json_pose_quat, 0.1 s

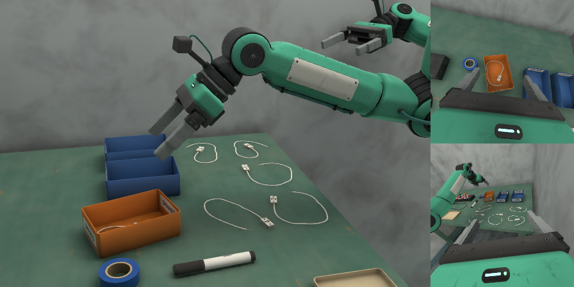R 459 -27 250, 29 92 -25, 95 -31 -2, 110. L 474 589 175, 43 58 -70, 80 -59 0, 99. Camera -93 1093 470, 61 -70 -37, -75 -66 0
{"right": {"position": [0.459, -0.027, 0.250], "rotation": [0.368, -0.643, -0.460, -0.490], "gripper": 0.110}, "left": {"position": [0.474, 0.589, 0.175], "rotation": [0.175, -0.823, -0.415, -0.347], "gripper": 0.099}}

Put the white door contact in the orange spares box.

{"done": true}
